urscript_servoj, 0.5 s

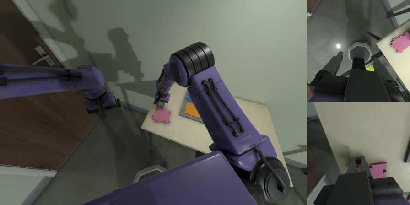R joints 125 -12 -6 92 32 -41 37, 531 -222 17, 0 0 -100, -62 -79 0, 17. L joints 163 3 29 115 4 -62 51, 414 90 227, 0 0 -100, 0 -100 0, 94. Torso joints 710. Base. Camera 121 -23 639, 58 -19 -79, -31 -95 0
servoj([2.1795, -0.2106, -0.1120, 1.6044, 0.5605, -0.7081, 0.6442]) # right
rq_move(209) # right
servoj([2.8507, 0.0496, 0.4981, 2.0016, 0.0621, -1.0737, 0.8983]) # left
rq_move(0) # left
set_torso([0.710])
set_base([0.000, 0.000, 0.0000])

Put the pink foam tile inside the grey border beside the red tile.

servoj([2.2384, -0.2141, -0.1094, 1.6291, 0.5637, -0.7484, 0.6606]) # right
rq_move(254) # right
servoj([2.8515, 0.0499, 0.4981, 2.0027, 0.0620, -1.0732, 0.8983]) # left
set_base([0.000, 0.000, 0.0002])
